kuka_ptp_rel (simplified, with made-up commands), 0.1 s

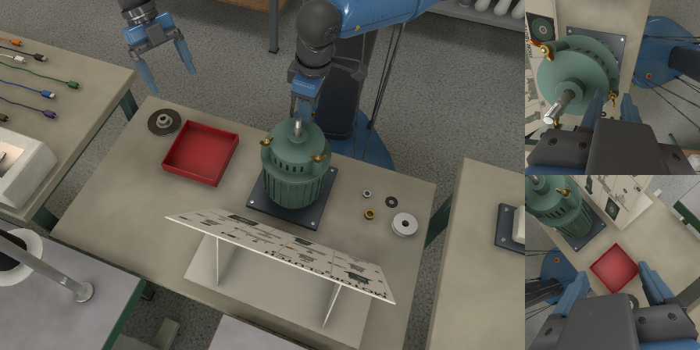R joints 45 -1 111 32 -109 -83, 394 -372 303, 33 38 -87, 75 -67 0, 80. L joints -44 11 92 0 -103 -58, 383 -78 249, 0 0 -100, -98 22 0, 30. Torso joints 844. Base. Camera 938 -45 914, -49 -13 -86, -20 98 -3

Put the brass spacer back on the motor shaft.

L: PTP_REL {A1 1.00, A2 -0.28, A3 0.93, A4 0.35, A5 -0.49, A6 1.58}
L: GRIP(42.0)
